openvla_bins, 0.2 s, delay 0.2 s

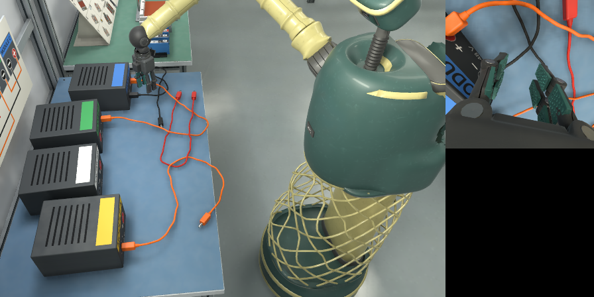R -333 -279 1671, -3 69 72, 76 49 -43, 48. Camera 1978, 2 -69 -72

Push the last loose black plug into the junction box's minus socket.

134 139 117 129 108 107 110
